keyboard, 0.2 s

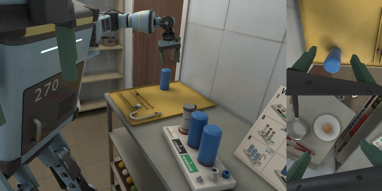R -121 105 222, 0 100 0, 30 0 96, 110. L 165 331 1107, 16 99 -3, -97 15 -19, 76. Base. Camera 536, 2 44 90, 100 -4 0

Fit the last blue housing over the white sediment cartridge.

L> a6 f9 w43 i1 q3 j6
